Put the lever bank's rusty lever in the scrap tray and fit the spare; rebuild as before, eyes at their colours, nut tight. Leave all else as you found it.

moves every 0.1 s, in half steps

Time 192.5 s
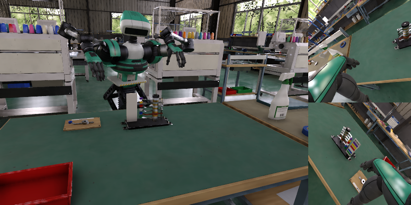C518 R420556524500600501565501424096t515488623i521606624m504606625r487607622l472604602e350496605 L530542574500600499435500576096t515512623i521394624m504394625r487393622l472396602e565515660

hold
B500498501
B500493503
B500486505
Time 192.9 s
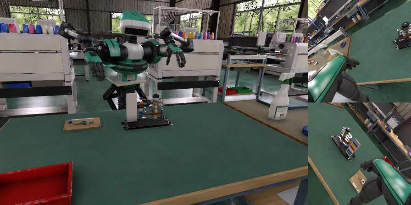C518 R420556523500600501565501424096t515488623i521606624m504606625r487607622l472604602e349496604 L529542574500600499435500576096t515512623i521394624m504394625r487393622l472396602e564515659

B501479507
B501472510
B501466513
B501461515
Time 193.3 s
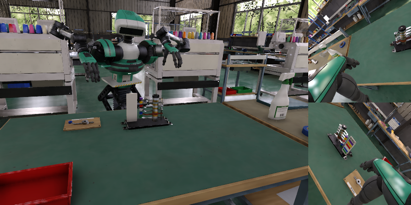C518 R415556513500600501568501426096t515488623i521606624m504606625r487607622l472604602e342496593 L522542568500600499433500574096t515512623i521394624m504394625r487393622l472396602e555515655

B502456516
B502452518
B502448519
B502445520
